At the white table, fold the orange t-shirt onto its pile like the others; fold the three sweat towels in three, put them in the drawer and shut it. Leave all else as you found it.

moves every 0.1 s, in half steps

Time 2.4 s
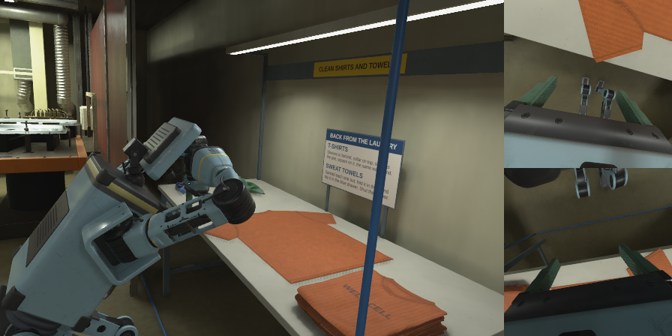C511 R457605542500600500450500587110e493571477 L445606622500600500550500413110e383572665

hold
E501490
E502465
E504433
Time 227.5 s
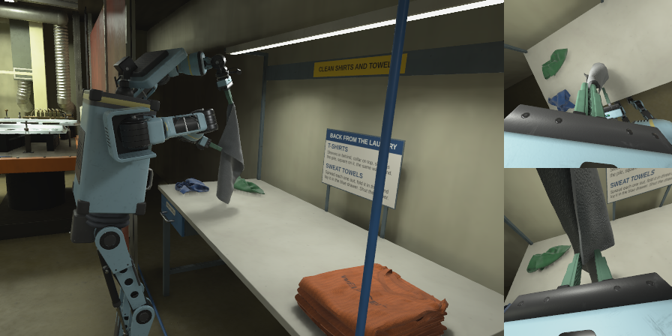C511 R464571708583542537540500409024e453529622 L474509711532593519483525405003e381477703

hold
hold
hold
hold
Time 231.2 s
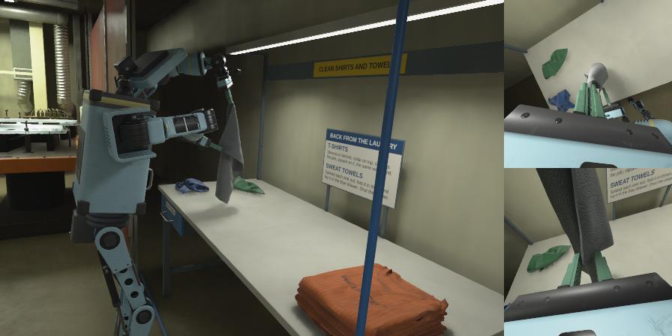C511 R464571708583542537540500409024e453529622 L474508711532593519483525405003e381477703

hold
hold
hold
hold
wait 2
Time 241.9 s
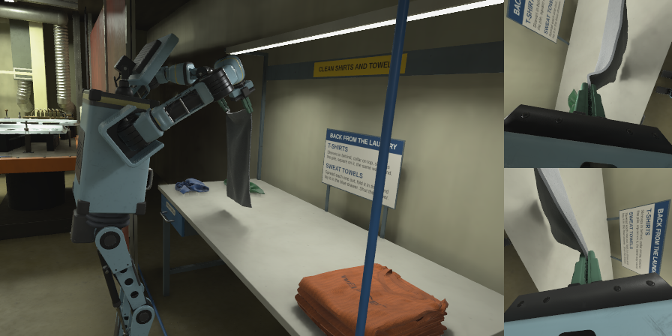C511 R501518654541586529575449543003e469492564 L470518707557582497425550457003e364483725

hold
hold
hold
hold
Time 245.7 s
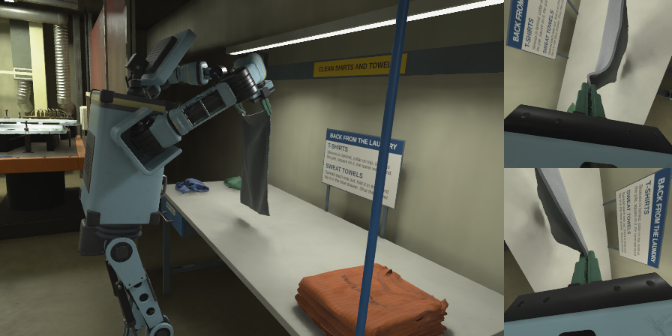C511 R523518626541586530575449543003e490492538 L492518679557582497425550456003e384483698

B506461500
B506462500
B505463501
B505464501
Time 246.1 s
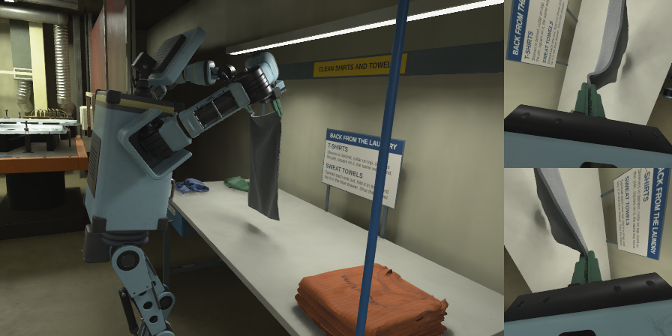C511 R533518613541586530575449543003e501492525 L502518666557582497425550456003e394483685

B505466500
B505467500
B505470500
B504472501
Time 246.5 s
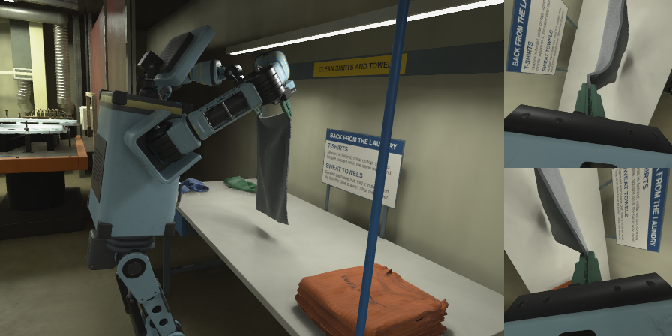C511 R542518602541586530575449543003e510492514 L511518655557582497425550456003e403483674

B503476500
B503479500
B503483500
B502487500
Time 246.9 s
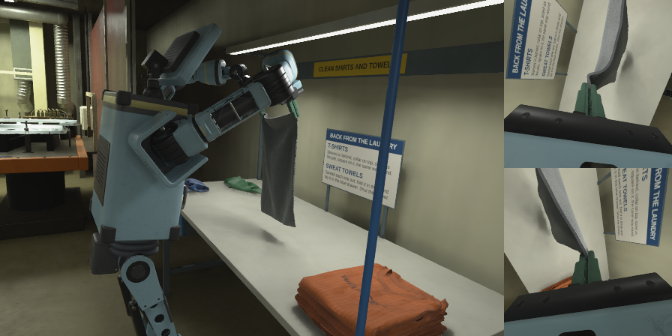C511 R547518595541586530575449543003e516492507 L516518648557582497425550456003e409483666

B501492500
B501496500
hold
hold
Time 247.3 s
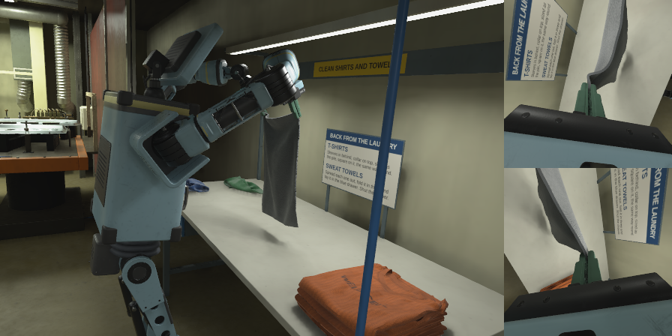C511 R548518594541586530575449543003e517492505 L517518647557582497425550456003e411483665

hold
hold
hold
E500505
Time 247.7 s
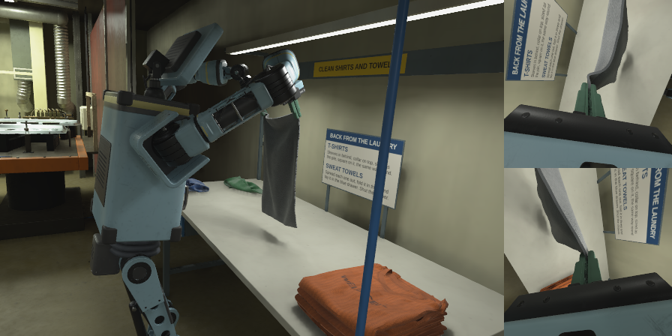C511 R548518594541586530575449543003e517492505 L517518647557582497425550456003e411483665

E500523
E500546
E500558
E500550
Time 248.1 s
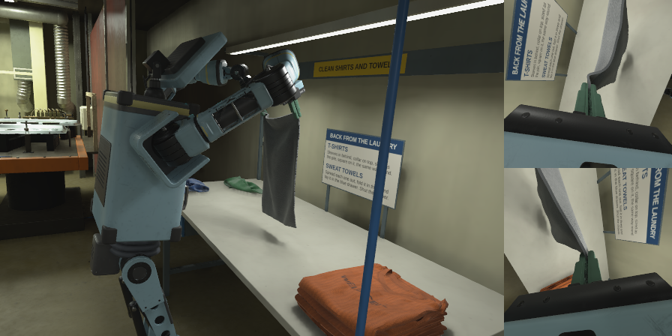C511 R548518594541586530575449543003e517492505 L517518647557582497425550456003e411483665

hold
hold
hold
hold
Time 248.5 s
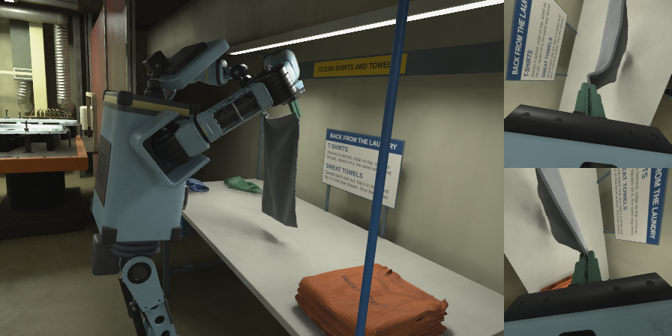C511 R548518594541586530575449543003e517492505 L517518647557582497425550456003e411483665

hold
hold
hold
R517500507500500496500 L515500509504498498500
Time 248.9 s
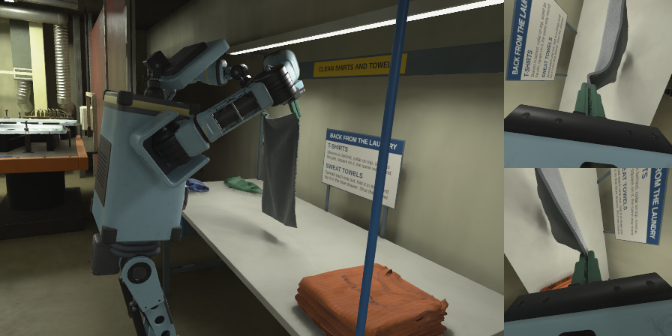C511 R548518595542586530574449543003e517492505 L518518647557582498426550456003e411483665

R534502518502502492500 L533500519509498496500
R544504524503502490500 L544502528512496495500
R548504524503502490500 L545504529512496495500
R548506524504502489500 L547504530513496494500
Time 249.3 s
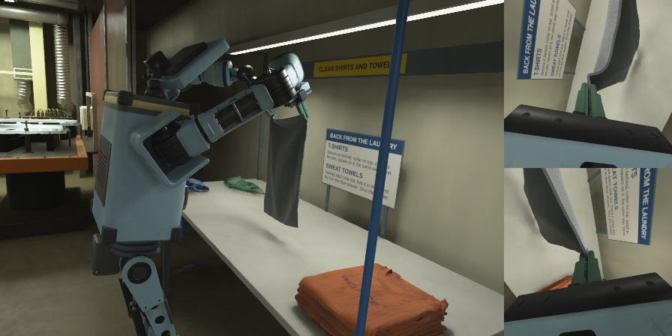C511 R558518599547583530572444541003e518493509 L527518653559580506428556459003e417483662

R549508527505502487500 L549504531514494492500
R552510526504502486500 L551508532514494492500
R554510530503502488500 L552508533514496492500
R558514535504500489500 L557512536511496493500
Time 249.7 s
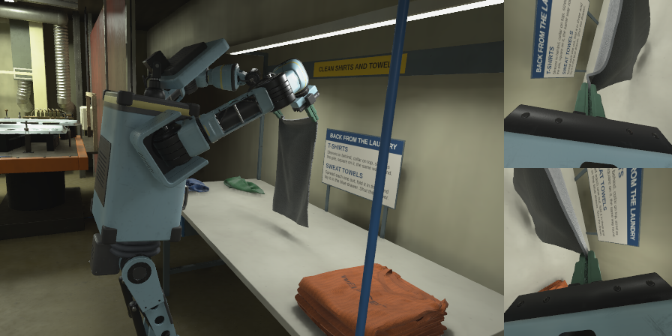C511 R569521605555577532567437539003e518496515 L538520660563576515433564462003e425486659

R564520538506500490500 L563516539508498491500
R566524537505500491500 L565524539505500491500
R562528537505500491500 L564528538505500491500
R547534530505500491500 L548534529505500491500
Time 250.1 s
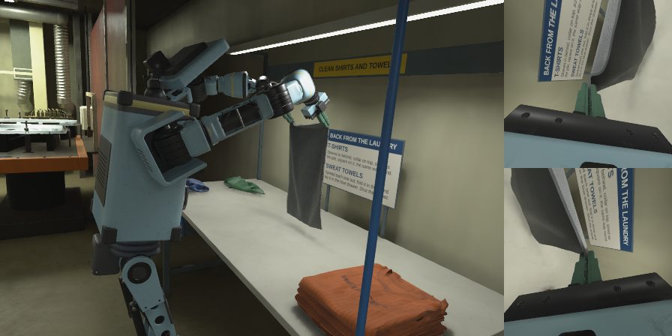C511 R582526612559573534564432537003e519503525 L550525667567572518436568463003e436494656

R529540517504500493500 L528540516504500493500
R502550501503500495500 L500552500503500495500
R479560488 L478564487
R466564480 L464564479500500500500e469496528
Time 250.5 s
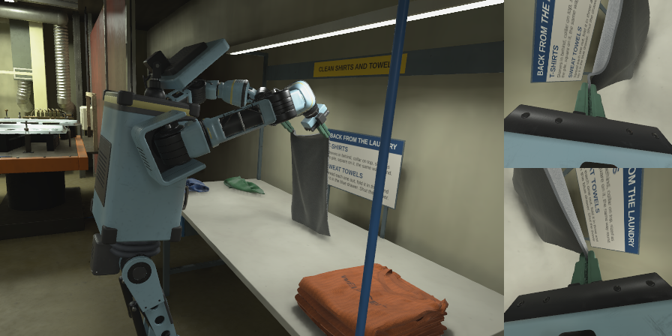C511 R583536613562570535561429535003e522507523 L552536668569569520439571465003e436496659

R462558478e514502457 L460558474499500502500e470496524
R457554475499500502500e510498459 L455554473e469502528
R454548472 L452548471499500502500e466510533
R452550471498500503500 L450548470e471516534
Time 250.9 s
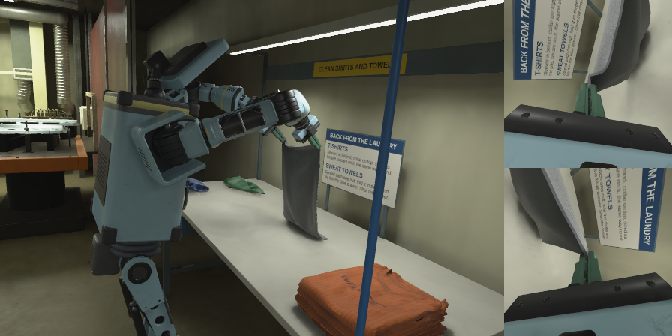C511 R573550607561571535561430536003e524508514 L541549662568570520438570465003e429497665

R452544471 L453544470497500501500e473516530
R455542471 L453542470e473524533
R456542472499500502500 L455542473499502502500e478534533
R457542475 L457540475e480534530
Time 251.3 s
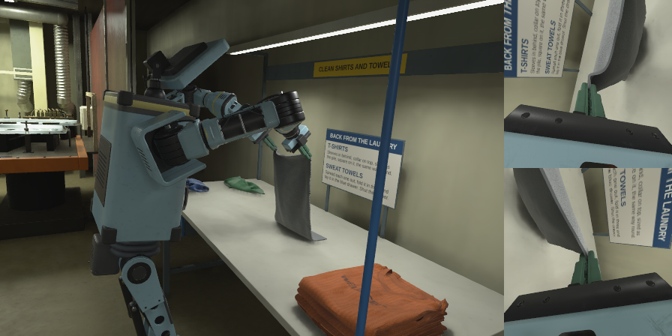C511 R563559601560572535563431536003e526509507 L531558656568571519437569464003e423502672

R459538478499500502500 L460536477499500502500e482536527
R462540478498500503500 L460538477e486542527
R464538479 L462536478499500502500e486542524
R464538479499500502500 L464536479e489544522
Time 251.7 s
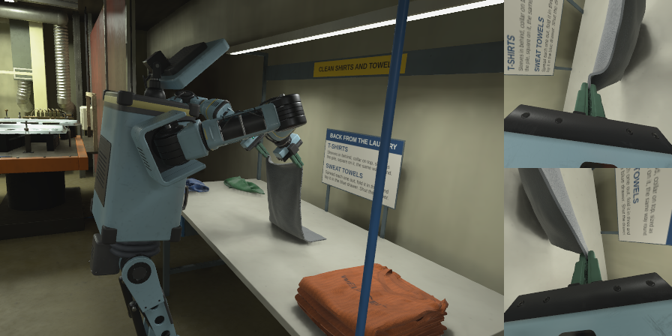C511 R554568597559573534564432537003e527511504 L523566651567572518437568463003e420511678

R467528481 L467528481499500502500e487536518
R469532482499500502500 L467532481e490540517
R472524484499500502500 L473524482e492536514
R485514491 L485516491e495522509
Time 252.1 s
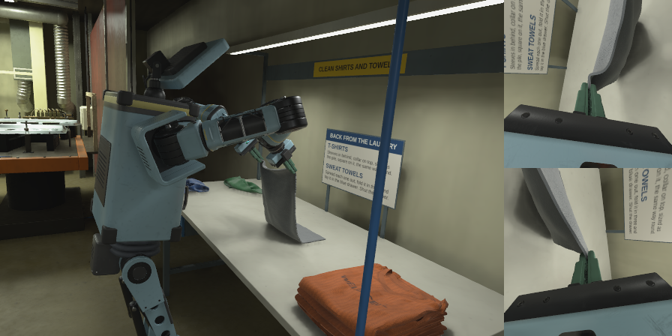C511 R548573593558574534564433537003e527512502 L517572648566573518436567463003e417519682

R495506497 Le498508503
hold
hold
L500500500
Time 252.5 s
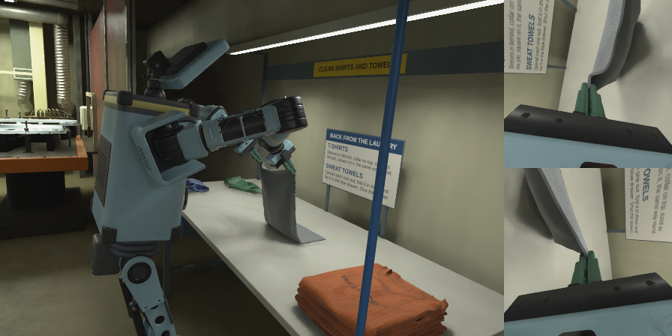C511 R548573593558574534564433537003e527512501 L516572648566573518436567463003e417520682

hold
hold
R488514493499500502500 L488512493499500502500e497520505
R474528485 L476526486e493544512
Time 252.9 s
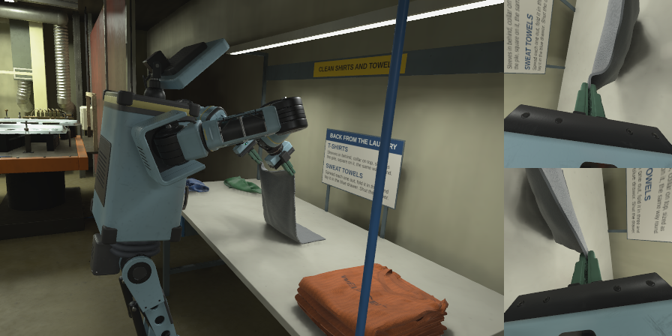C511 R546575592557575533565434537003e527513501 L515574646565574518435566463003e417521682

R467536481498500503500 L466536482498500503500e489560514
R466538480498500503500 L466538480498500503500e490564513
R464540479498500503500 L464538479498500503500e488566509
R462546478497500505500 L460544477498500503500e487570506
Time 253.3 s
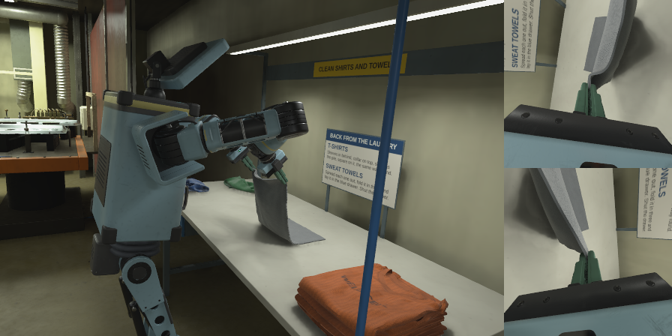C511 R538584588555577532567436538003e528516501 L507583642563576516433564461003e415534685

R460546477497500505500 L459546476498500503500e486572504
R457550475497500505500 L459550476497500505500e486572501
R455552473497500505500 L457550475497500505500e483572497
R455552473496500507500 L455552473497500505500e480570495
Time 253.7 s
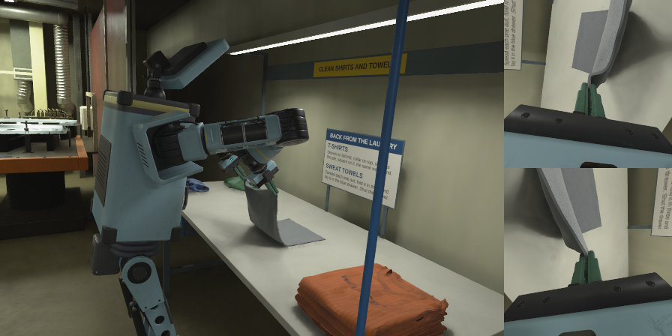C511 R530593583553579531569439539003e530521501 L499592637561578515431561460003e411550685

R454558472495500509500 L454556472496500507500e479568492
R454560472495500509500 L454558472495500509500e480564491
R454560472495500509500 L454558472495500509500e477560488
R454560472494500510500 L452560471494500510500e475556487
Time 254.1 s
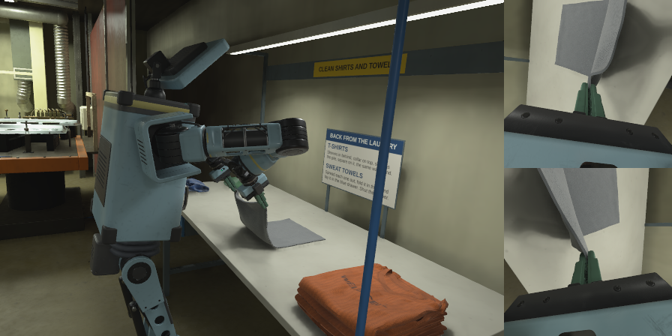C511 R520606577548583528572444541003e531528503 L489605632556582512428556458003e407564683

R452562471494500510500 L452562471494500510500e474552485
R452564471493500512500 L452562471494500510500e474550485
R452562471493500512500 L452562471494500510500e472548484
R451562473494500510500 L452560471493500512500e471544483
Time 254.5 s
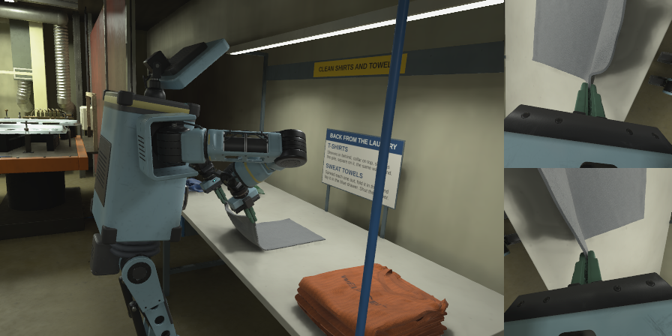C511 R509621570540588523577453544003e531537505 L477620625549587508424547456003e401575680

R451562473494500510500 L452562471493500512500e471540483
R452562471492500514500 L454562472493500512500e472536484
R454564472491500515500 L453564474492500514500e470538480
R455562473492500514500 L455562473492500514500e464544474
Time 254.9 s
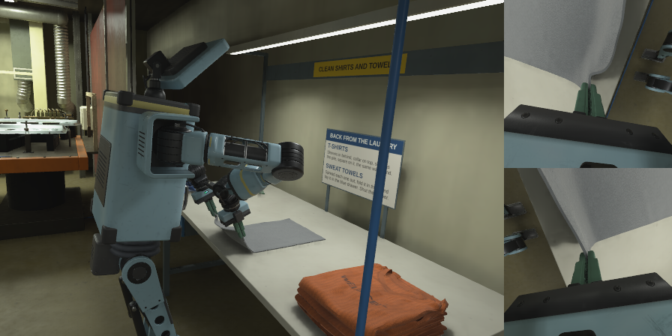C511 R498635565532593518581463546003e530547508 L467634619540591503420537453003e394583676

R455556473492500514500 L455554473492500514500e460548469
R452548471492500514500 L454546472492500514500e458546466
R452534471492500514500 L454534472492500514500e460538469
R452524471492500514500 L452524471495500513500e463530471
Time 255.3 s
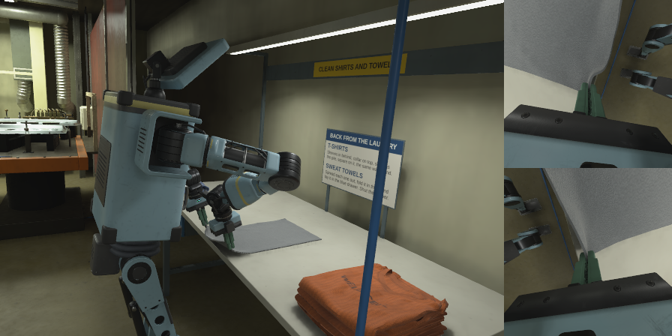C511 R488644559523597513584474548003e529555509 L457643613531595498417526451003e385593670

R450520470492500514500 L450518470495500513500e466526475
R450514470493500512500 L450512470493500512500e472518484
R450510470493500512500 L452510471492500514500e478512489
R457504475494500510500 L458506477494500510500e479510488
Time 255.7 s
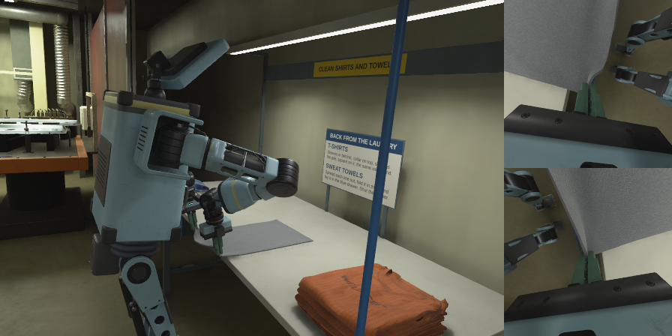C511 R478646553514599508586484549003e528560509 L446645607522597493415516450003e379597666

R474502485496500507500 L476502486496500507500e483506490
L491502495e493504496
hold
hold
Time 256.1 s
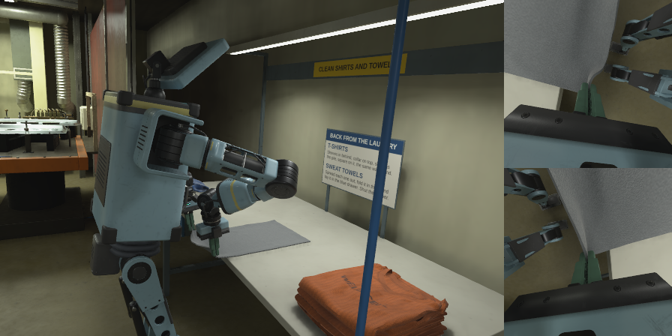C511 R475647551512599507586486549003e527561509 L444646606520598492414514450003e377598664

hold
R500498500
hold
R503488502499500502500 L502488504
R508472507498500503500 L505474508500500504500
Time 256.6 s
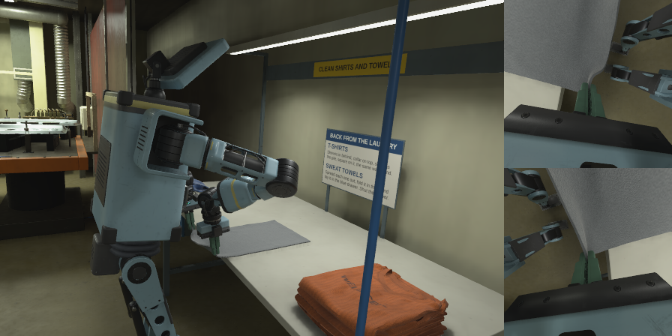C511 R476645552511599507586487549003e528560509 L444644606520598492414513450003e377598665

R513462510497500505500 L510462511500500507500
R514460511496500507500 L514460511499500509500
R519460511495500509500 L520460514499500509500
R524460514495500509500 L523460516498500511500
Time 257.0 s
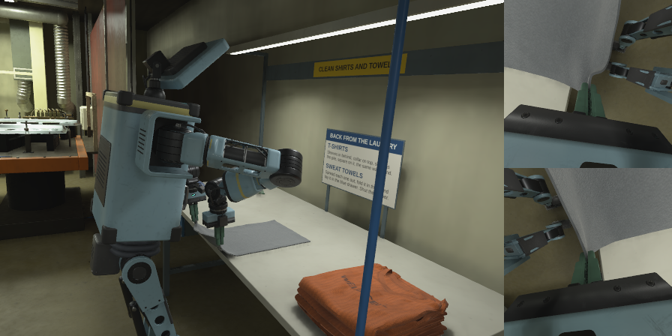C511 R479636554506600504587493549003e530552507 L448635609514599491414508450003e384597666

R531460518495500509500e508448491 L528462519496500511500
R536458521494500510500 L535462523496500511500
R541462524493500512500 L542464527496500511500
R546466528493500512500 L546466528493500512500
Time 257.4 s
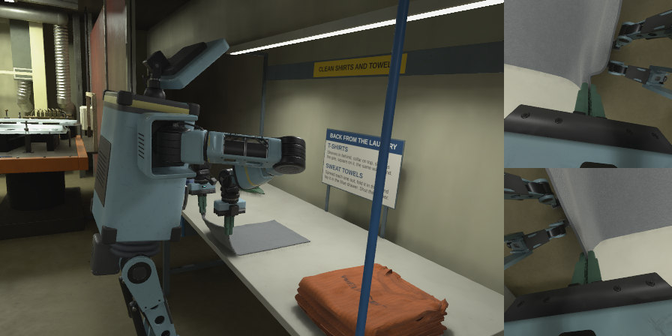C511 R488628559498600499587502549003e531541505 L456627614506599487413499450003e393595667

R550476530493500512500 L550476530493500512500
R552488531493500512500 L552488531493500512500
R553496532493500512500 L555498533493500512500
R555500533492500514500 L557502534494500515500
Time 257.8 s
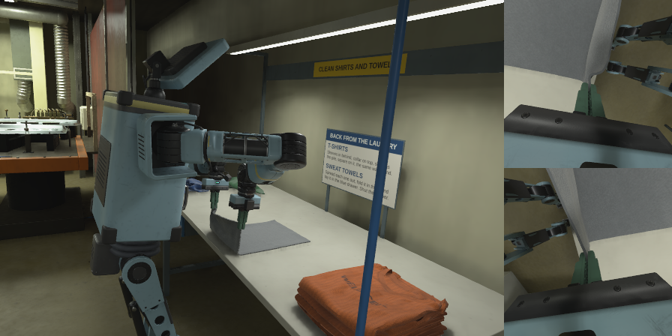C511 R499625566489599494586512549003e531538504 L467624620496598481414487451003e403592668

R558504532492498514500 L557504534494500515500e548480501
R557506534492498514500 L557506534492500514500e549468508
R555508533492500514500 L554510534493498512500e548468505
R552512531492500514500 L551512532492498514500e548472501
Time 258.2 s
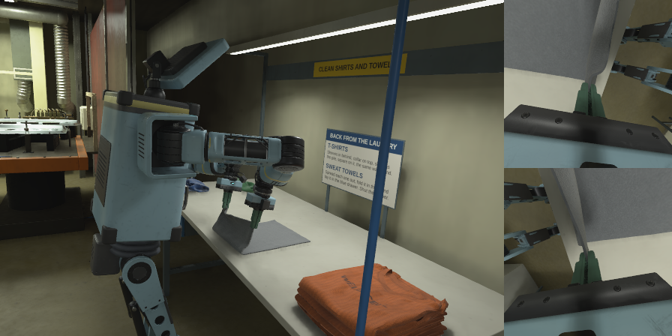C511 R511627573478597488584525548003e531541509 L479626627486596476416475451003e414587668

R548522529490500513500 L550520530492500514500e549472499
R545530527491500511500 L548528529493500512500e548478489
R543536525493500512500 L544536528495500513500
R541538524493500512500 L541538524493500512500
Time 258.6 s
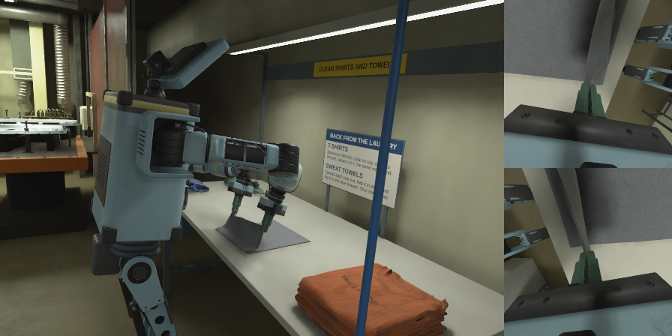C511 R520632578470594483581534547003e528548518 L488631633477593471419465453003e425582665

R536542521493500512500 L536542521493500512500
R533538519494500510500 L533540522496500511500
R531536518494500510500 L530536520497500510500
R526536515494500510500 L528536516495500509500
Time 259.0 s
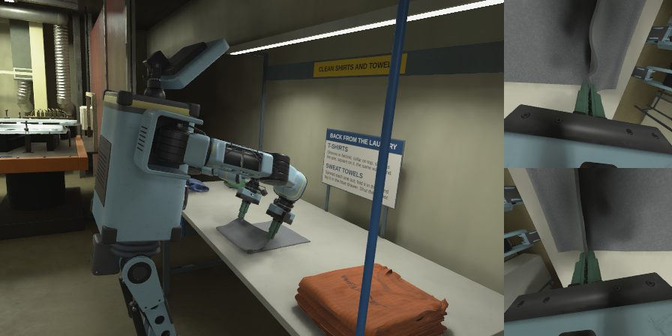C511 R528641582461589478577545545003e523558529 L496640637469589466422455456003e435581658

R523534512493500508500 L522534513495500509500
R520530509494500506500 L519532511497500510500
R514522508497500505500 L513522510499500506500
L506510506
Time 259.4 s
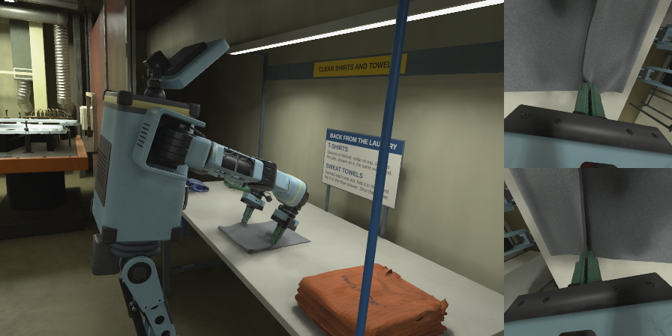C511 R531647584456587475575550544003e513566542 L500646639464586463425450457003e445578648

hold
R501500498
hold
R501500498500500500513 L498502499500500500513
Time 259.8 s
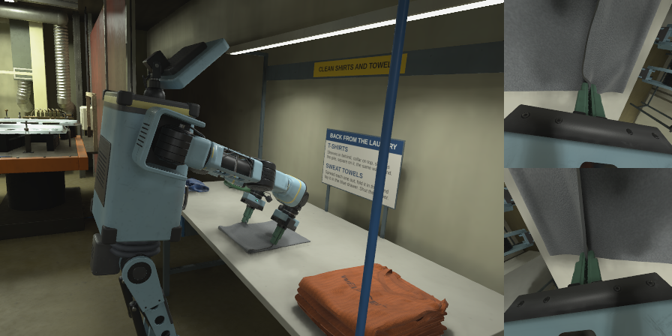C511 R531647584457587475575550544003e512566542 L500646639464586464425450457003e446577648

hold
R500500500
hold
hold
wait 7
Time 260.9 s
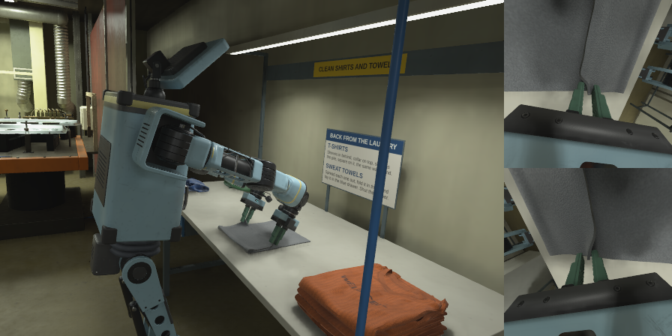C511 R531647584457587475575550544016e513566542 L499646639464586464425450457016e445578648

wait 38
R502500501500500500509 L502500501500500500508
R502498501 L503498502
R509492505501500498509 L509492505501500498506
R522478513503502495500 L522478513503500495500
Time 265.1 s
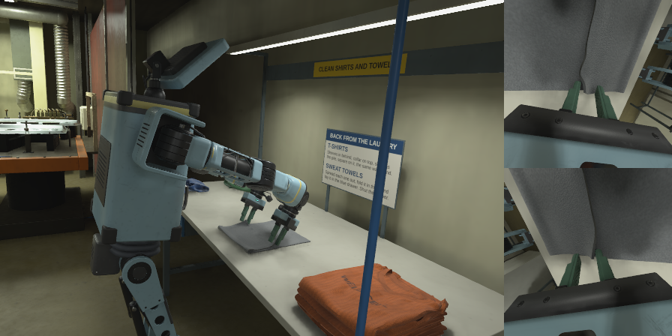C511 R532646584457587476575549544028e512566543 L500645640465586464425451457028e446577648

R533470519507500488504 L533468519507500488504
R534470520510500483500 L535468519514500485500
R534472518511500478504 L531472518517502482504
R531474518513500478500 L529474517520504482500
